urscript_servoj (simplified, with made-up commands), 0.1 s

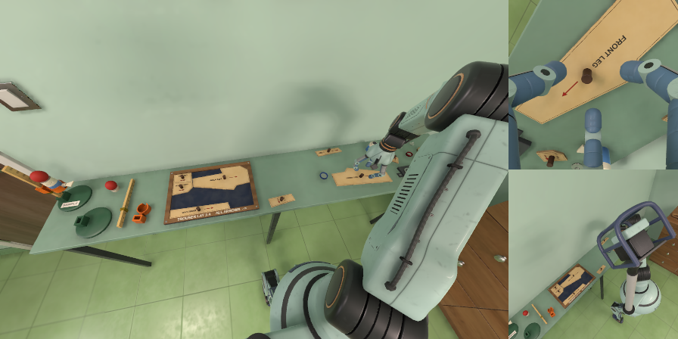R joints 43 39 92 7 44 -58, 388 -374 87, 0 0 -100, 98 18 0, 55, tips 0 -36 147, 31 18 147, -30 17 147. Torso joints 292. Base. Camera 42 198 713, 57 -10 -82, -17 -98 0
servoj([0.7475, 0.6814, 1.6129, 0.1168, 0.7617, -1.0080])
rq_move(157)
set_thumb([0.000, -0.036, 0.147])
set_index([0.031, 0.018, 0.147])
set_middle([-0.030, 0.017, 0.147])
set_torso([0.292])
set_base([0.000, 0.000, 0.0000])

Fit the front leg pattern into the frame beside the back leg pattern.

servoj([0.7514, 0.6936, 1.5962, 0.1162, 0.7661, -1.0120])
rq_move(171)
set_thumb([0.000, -0.030, 0.147])
set_index([0.026, 0.016, 0.147])
set_middle([-0.025, 0.014, 0.147])
